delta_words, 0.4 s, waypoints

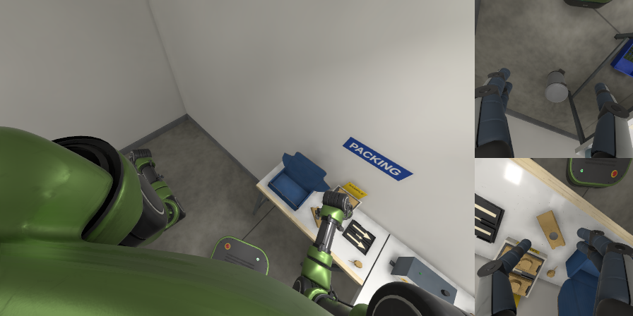R 455 837 177, 0 100 0, -98 0 19, 72, tips 0 -45 146, 12 44 147, -12 44 147. L -490 864 351, 0 100 0, -35 0 -94, 126, tips 0 75 145, 12 -74 147, -12 -74 147. Base. Camera 964, 0 84 54, 100 0 0

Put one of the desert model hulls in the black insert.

R right 13 down 64 away 25 ccw 17 open 1t500500500i500500500m500500500 L right 0 tipaway 0
